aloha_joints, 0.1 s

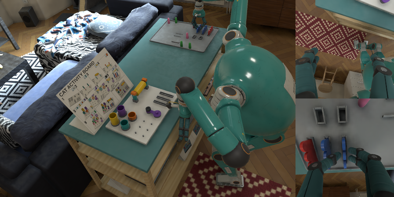R joints 93 123 -83 84 114 -76 -5, 365 -655 839, 0 0 -100, 97 -23 0, 17, tips 0 -17 145, 12 17 146, -12 16 147. L joints 136 132 -61 136 -48 114 -46, 241 378 1007, 0 0 -100, 0 -100 0, 126, tips 0 75 145, 12 -74 147, -12 -74 147. Torso joints 329. Base. Camera 75 1052 1923, 30 -62 -72, -94 -29 -14
[2.368, 2.300, -1.065, 2.366, -0.831, 1.993, -0.811, 1.00, 0.000, 0.075, 0.145, 0.012, -0.074, 0.147, -0.012, -0.074, 0.147, 1.630, 2.146, -1.453, 1.473, 1.991, -1.325, -0.080, 0.13, 0.000, -0.017, 0.145, 0.012, 0.017, 0.146, -0.012, 0.016, 0.147, 0.329, 0.000, 0.000, 0.000]

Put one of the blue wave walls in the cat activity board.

[2.368, 2.300, -1.065, 2.366, -0.831, 1.993, -0.811, 1.00, 0.000, 0.075, 0.145, 0.012, -0.074, 0.147, -0.012, -0.074, 0.147, 1.630, 2.147, -1.453, 1.474, 1.991, -1.323, -0.079, 0.12, 0.000, -0.015, 0.145, 0.012, 0.014, 0.146, -0.012, 0.014, 0.147, 0.329, 0.000, 0.000, 0.000]
